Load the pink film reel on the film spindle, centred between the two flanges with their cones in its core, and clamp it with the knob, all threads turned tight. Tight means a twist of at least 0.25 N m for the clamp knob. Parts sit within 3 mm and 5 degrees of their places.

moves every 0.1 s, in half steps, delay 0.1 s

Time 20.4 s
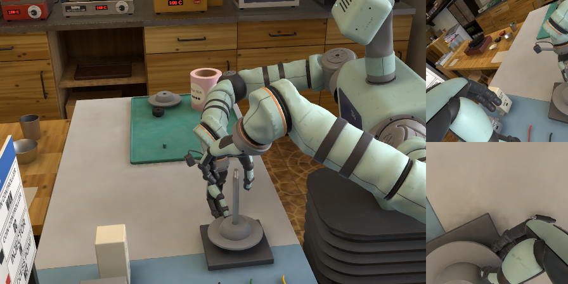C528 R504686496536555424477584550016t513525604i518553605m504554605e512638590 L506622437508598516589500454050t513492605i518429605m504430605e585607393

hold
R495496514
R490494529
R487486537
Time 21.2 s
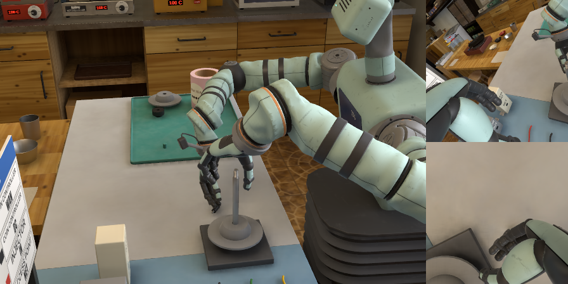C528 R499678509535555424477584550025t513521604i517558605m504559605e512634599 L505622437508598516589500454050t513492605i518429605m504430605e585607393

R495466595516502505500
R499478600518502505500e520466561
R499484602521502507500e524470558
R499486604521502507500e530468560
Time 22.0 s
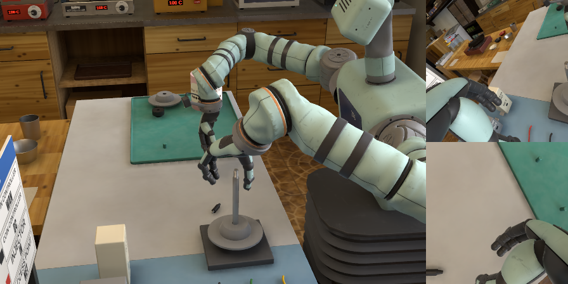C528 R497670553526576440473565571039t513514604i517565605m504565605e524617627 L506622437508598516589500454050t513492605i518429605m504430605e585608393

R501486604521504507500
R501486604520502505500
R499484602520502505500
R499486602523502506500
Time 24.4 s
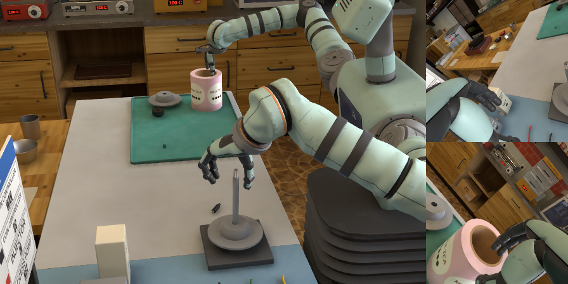C528 R494657679498599514477486596039t513514604i517565605m504565605e575603655 L506622437508598515589500454050t513492605i518429605m504430605e584608393

hold
R502498500
R502500500
R500510502
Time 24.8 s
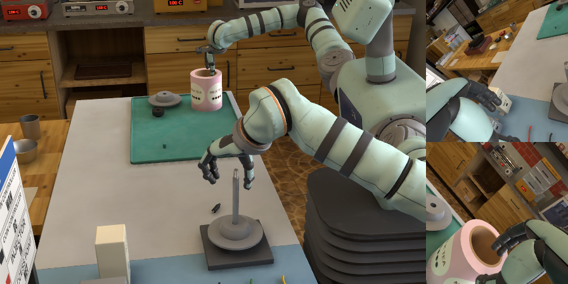C528 R494657679497599514477485596039t513514604i517565605m504565605e575603655 L506622437508598515589500454050t513492605i518429605m504430605e584608393

R500524504
R500536506
R498542506
R500544504
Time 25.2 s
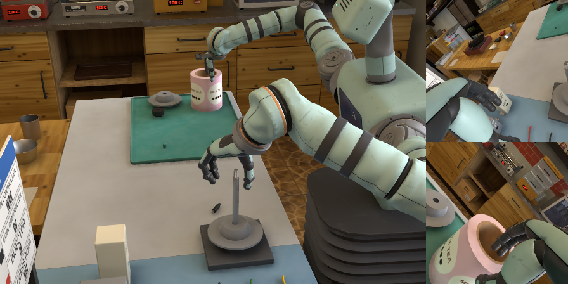C528 R494665680497599514477485596039t513514604i517565605m504565605e573604656 L506622437508598515589500454050t513492605i518429605m504430605e584608393

R502544500500500502500
R502544498
R502544498
R502538500
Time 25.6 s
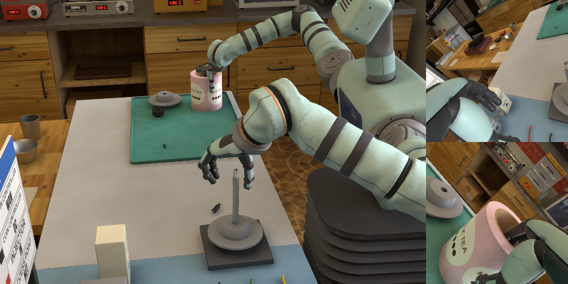C528 R494674680496599514477485596039t513514604i517565605m504565605e571606656 L506622437508598515589500454050t513492605i518429605m504430605e584608393

R502530500
R502516500
hold
hold
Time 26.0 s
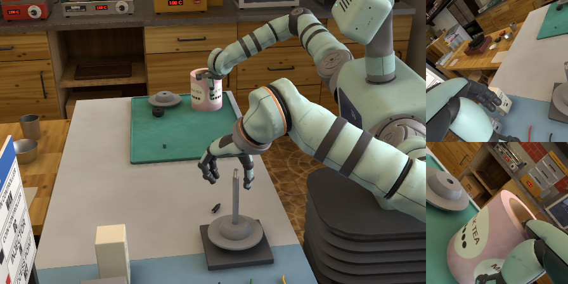C528 R494680680496599514477485596039t513514604i517565605m504565605e569609656 L506622437508598515589500454050t513492605i518429605m504430605e584608393

Rt500503500m500498500
Rt500505500m500496500
Rt500505500m500496500
Rt500505500m500496500
Rt500504500m500496500
Rt500504500m500496500
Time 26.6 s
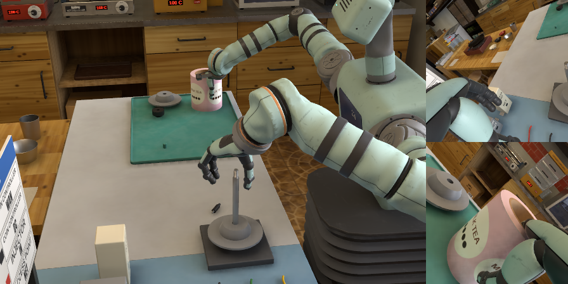C528 R494680680496599514477485596031t513519604i517565605m504560605e569609656 L506622437508598515589500454050t513492605i518429605m504430605e584608393

Rt500504500m500496500
Rt500504500m500496500
Rt500504500m500501500
Rt500503500
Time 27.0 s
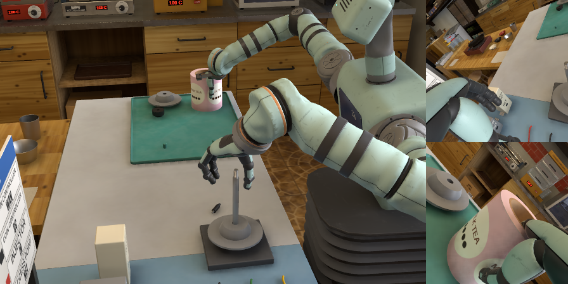C528 R493680680496599514477485596025t513524604i517565605m504557605e569609656 L506622437508598515589500454050t513492605i518429605m504430605e584608393

Rt500503500
Rt499500500
Rt501513496i500490499m500494499
Rt503527487i500481495m500489496
Rt505536479i500475492m500486494
Ri500484494m500486494
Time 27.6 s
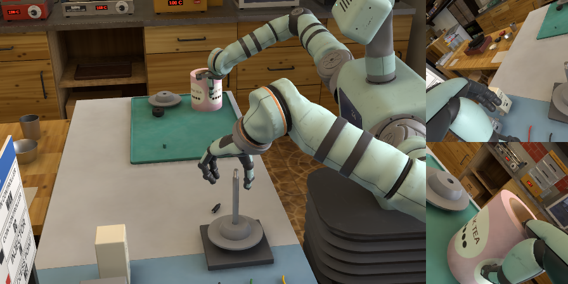C528 R494680680496599514477486596015t513528604i518555603m504556605e569609656 L506622437508598515589500454050t513492605i518429605m504430605e584608393

Rt505536479i499485495m500485494
hold
hold
R502486502t505533481i500487495
R502474500t504530484i500490497m500487495
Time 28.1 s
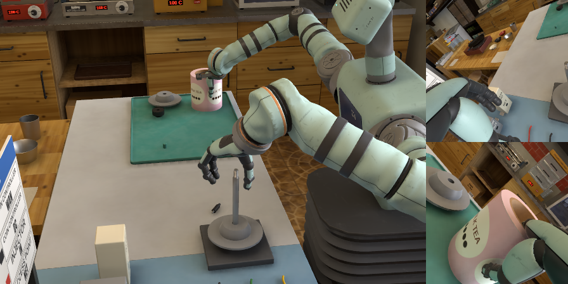C528 R494680680497599513477487596014t513529604i517555604m504556605e569609656 L506622437508598515589500454050t513492605i518429605m504430605e584608393

R502462500t504528486i500491497m500488495
R504452498t503526488i500493498m500489496
R504434494t502525489
R503420488t502524489i500494498m501490496
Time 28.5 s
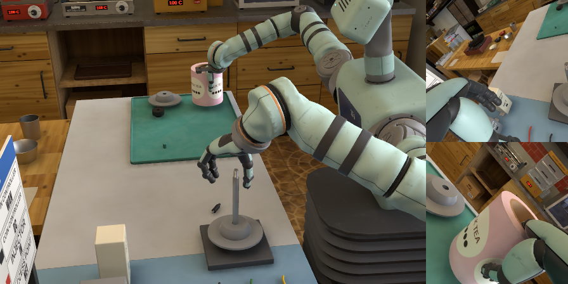C528 R494673680497599513477486596015t514528604i517555604m503556605e571607656 L505622438508598515589499454050t513492605i518429605m504430605e585608393

R499426462504488500500t502524490i500494499
R497438432504476500500i500495499
R494448410502468502500
R495454400502466500500t501523490
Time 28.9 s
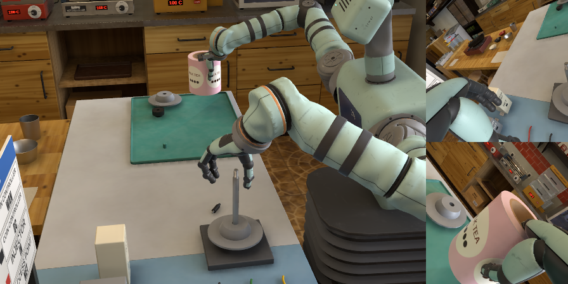C528 R493659670495599513466486593015t514528604i517555604m504556605e575603655 L505622438508598515589499454050t513492605i518429605m504430605e584608393

R494458394502464500500
R494460394500464502500
R492460394500464502500
R494460394502464500500
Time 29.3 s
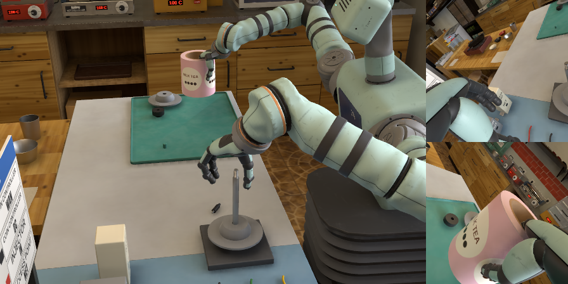C528 R491651647491599511442486580015t513528604i518555604m504556605e577601655 L505622438508598515589499454050t513492605i518429605m504430605e584608393

R494458394502462500500
R492458394500462502500
R494458394500464502500
R496458394500464502500e455500489
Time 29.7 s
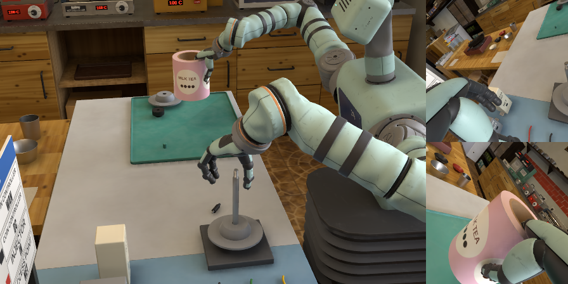C528 R489643621489599509420486558015t513528604i518555604m504556605e569602654 L505622438508598515589500454050t513492605i518429605m504430605e584608393

R498460394500462502500e451498485
R500460392500462502500e447496482
R504462393500464502500
R510464393500462502500
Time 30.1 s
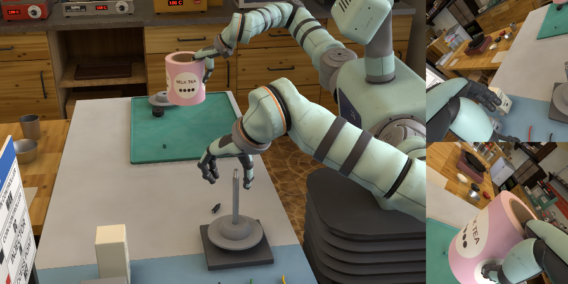C528 R488636598487599505407486534015t513528604i518555604m504556605e558601650 L505622437508598515589499454050t513492605i518429605m504430605e584608393

R514464393498462502500
R517466395498462502500
R521466394500462502500
R525468394498464502500
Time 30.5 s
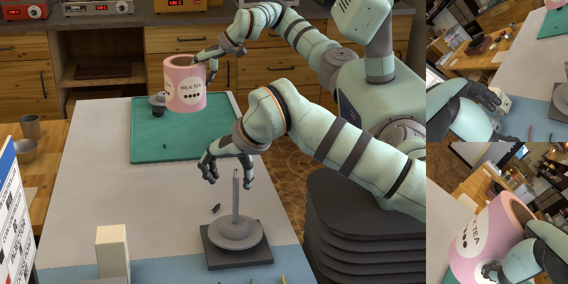C528 R491630575487599502401486506015t513528604i518555604m504556605e546600643 L505622437508598515589500454050t513492605i518429605m504430605e585608393

R529468396498464504500
R531470398498462504500
R535472397498462502500
R537472397498464502500
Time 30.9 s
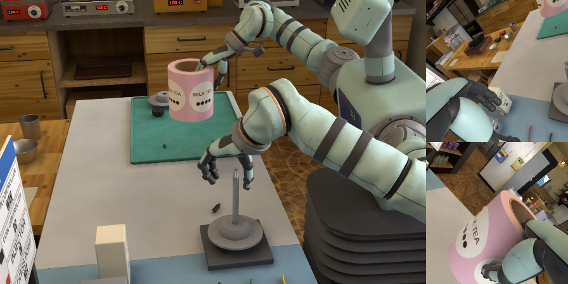C528 R497625552486599498403486479015t513528604i518555604m504556605e534597632 L505622437508598515589500454050t513492605i518429605m504430605e585608393

R539472397498464502500
R539474397498462502500
R539478399496462502500
R539482399496464502500
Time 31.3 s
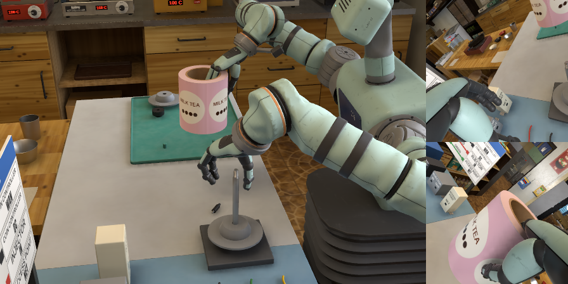C528 R505621529488599494413486453015t513528604i518555604m504556605e524594616 L505622437508598515589500454050t513492605i518429605m504430605e585608393

R539484399496464502500e460510417
R539488399496462502500e462520415
R539494399496462500500
R537496405496466500500
